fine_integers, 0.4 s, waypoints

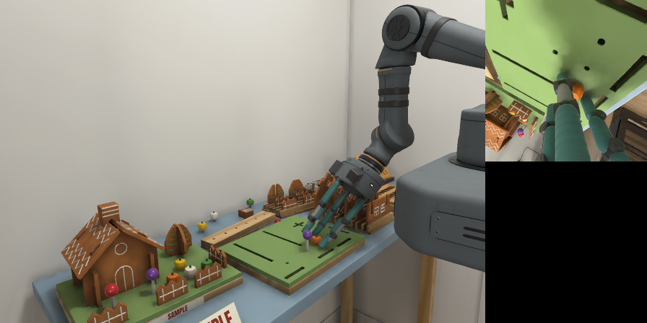R 415 -46 52, 34 55 -76, -37 -67 -65, 41. Base. Camera -9 572 381, 72 -66 -19, -68 -73 -4
41511,-4556,5218,-23723,6247,-2671,4078,0,0,0

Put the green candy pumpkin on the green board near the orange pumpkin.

43126,-7267,7890,-23803,6903,-2756,3345,4,-2,0
